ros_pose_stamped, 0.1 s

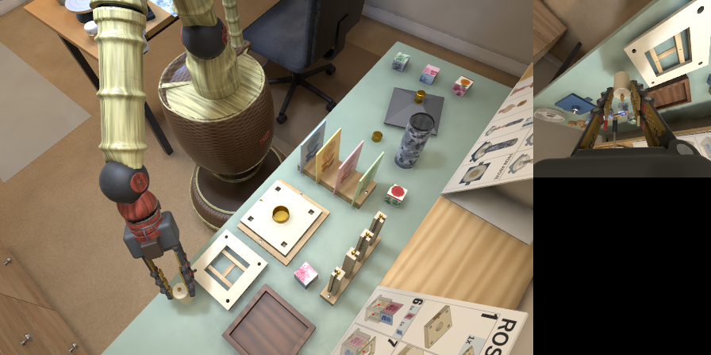R 403 -576 93, 37 -30 -88, 61 79 -1, 34. Camera 723 -582 848, -35 38 -86, 82 57 -9
pose: {position: {x: 0.4035, y: -0.5758, z: 0.0928}, orientation: {x: 0.313, y: 0.917, z: -0.083, w: 0.231}}
gripper: {position: 0.0343}

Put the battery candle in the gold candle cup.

pose: {position: {x: 0.4163, y: -0.5235, z: 0.1011}, orientation: {x: 0.306, y: 0.921, z: -0.077, w: 0.230}}
gripper: {position: 0.0247}
